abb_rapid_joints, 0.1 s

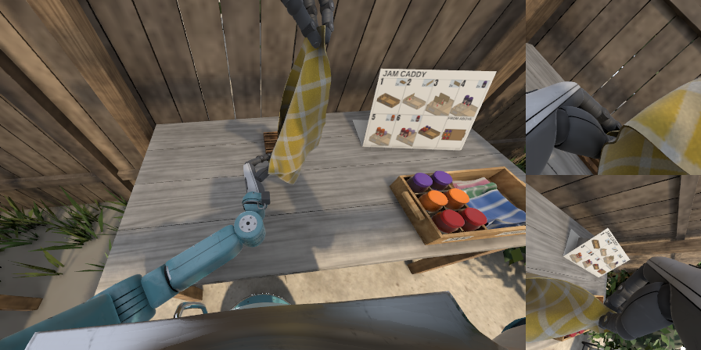R joints 143 -9 -130 58 112 -116 71, 474 -120 1287, -40 -41 -82, 71 -70 0, 0, tips 14 40 124, 22 49 125, 6 51 127. L joints 24 8 -63 94 114 52 -6, 505 -67 976, 66 -75 1, -75 -66 0, 0, tips 15 -38 126, 21 -51 126, 4 -51 126. Torso joints 346. Base. Camera 129 -6 1393, 60 -5 -80, -8 -100 0
T_ROB_R: MoveAbsJ [142.7,-9.2,-129.7,58.2,112.4,-115.5,71.0], vmax, fine, tool0;
T_ROB_R: g_MoveTo 0.0;
T_ROB_R: Set_thumb [14.1,39.6,124.1];
T_ROB_R: Set_index [21.5,48.9,125.2];
T_ROB_R: Set_middle [5.7,51.5,126.6];
T_ROB_L: MoveAbsJ [24.0,7.5,-62.9,93.5,113.7,51.9,-6.3], vmax, fine, tool0;
T_ROB_L: g_MoveTo 0.0;
T_ROB_L: Set_thumb [15.0,-37.9,126.3];
T_ROB_L: Set_index [21.4,-51.0,125.9];
T_ROB_L: Set_middle [4.3,-51.1,126.0];
Set_torso [345.6];
Set_base [0.0,0.0,0.0];

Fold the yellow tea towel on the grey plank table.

T_ROB_R: MoveAbsJ [142.6,-9.2,-129.7,58.1,112.4,-115.6,71.0], vmax, fine, tool0;
T_ROB_R: Set_thumb [19.1,72.8,107.2];
T_ROB_R: Set_index [17.8,26.0,113.6];
T_ROB_R: Set_middle [4.9,37.5,119.0];
T_ROB_L: Set_thumb [16.1,-54.7,120.2];
T_ROB_L: Set_index [19.9,-39.5,121.9];
T_ROB_L: Set_middle [4.3,-46.2,123.6];
